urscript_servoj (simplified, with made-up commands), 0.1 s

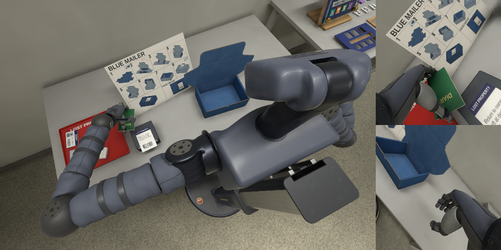R joints -35 37 62 137 80 -92 -18, 278 -420 167, 0 0 -100, 94 34 0, 38, tips 15 20 124, 21 73 125, 4 73 125, -12 74 122, -27 76 109. L joints 49 94 -69 118 75 -34 12, 437 399 105, 0 0 -100, -95 32 0, 96, tips 14 17 121, 21 -109 122, 4 -109 123, -12 -109 121, -28 -102 103. Torso joints 676. Base. Camera -13 254 880, 35 -15 -92, -41 -91 -1
right: servoj([-0.6030, 0.6461, 1.0893, 2.3904, 1.3946, -1.6095, -0.3133])
right: rq_move(155)
right: set_thumb([0.015, 0.020, 0.124])
right: set_index([0.021, 0.073, 0.125])
right: set_middle([0.004, 0.073, 0.125])
right: set_ring([-0.012, 0.074, 0.122])
right: set_little([-0.027, 0.076, 0.109])
left: servoj([0.8536, 1.6411, -1.2084, 2.0609, 1.3044, -0.6009, 0.2120])
left: rq_move(0)
left: set_thumb([0.014, 0.017, 0.121])
left: set_index([0.021, -0.109, 0.122])
left: set_middle([0.004, -0.109, 0.123])
left: set_ring([-0.012, -0.109, 0.121])
left: set_little([-0.028, -0.102, 0.103])
set_torso([0.676])
set_base([0.000, 0.000, 0.0000])

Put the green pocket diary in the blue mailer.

right: rq_move(154)
right: set_thumb([0.016, 0.020, 0.124])
left: servoj([0.8575, 1.5788, -1.1757, 2.1578, 1.2736, -0.6617, 0.1924])
left: set_thumb([0.014, -0.002, 0.126])
left: set_index([0.020, -0.096, 0.126])
left: set_middle([0.005, -0.106, 0.124])
left: set_ring([-0.011, -0.106, 0.122])
